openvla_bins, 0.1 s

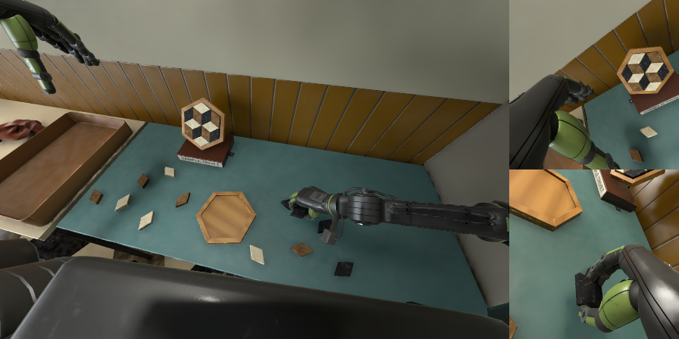R 157 143 580, -4 56 83, -70 -60 37, 35, tips 15 21 124, 23 71 125, 6 71 125, -10 42 56, -22 42 51. L -374 -200 347, 0 58 81, -12 81 -58, 96, tips 15 12 123, 21 -106 124, 4 -106 125, -13 -107 122, -28 -104 102. Base. Head 7 54. Camera 624, 0 -58 -81

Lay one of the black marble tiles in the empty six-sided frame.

109 124 131 128 124 123 53 128 128 128 128 128 128 128 128 128 128 128 128 128 128 128 128 128 128 128 128 128 255 128 128 128 128 128 128 128 128 128 128 128 128 128 128 128 128 128 128 128 128
